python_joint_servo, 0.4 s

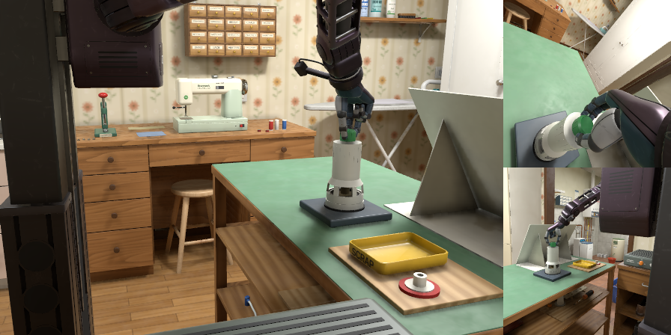R joints 111 36 -134 112 62 -25 51, 496 -69 177, -1 -1 -100, 73 68 -1, 24, tips 11 22 104, 20 59 105, 5 59 106, -8 34 48, -18 34 44. Torso joints 766. Base. Camera 92 -977 334, 21 95 -23, 98 -21 0
arm.servo_j([1.944, 0.632, -2.343, 1.950, 1.080, -0.441, 0.891])
arm.gripper.move(0.024)
arm.move_thumb(0.011, 0.022, 0.104)
arm.move_index(0.020, 0.059, 0.105)
arm.move_middle(0.005, 0.059, 0.106)
arm.move_ring(-0.008, 0.034, 0.048)
arm.move_little(-0.018, 0.034, 0.044)
torso.move(0.766)
base.move(0.000, 0.000, 0.000)

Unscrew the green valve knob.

arm.servo_j([1.936, 0.636, -2.351, 1.826, 1.860, -0.330, -0.153])
arm.gripper.move(0.009)
arm.move_thumb(0.014, 0.035, 0.101)
arm.move_index(0.019, 0.052, 0.104)
arm.move_middle(0.005, 0.050, 0.103)
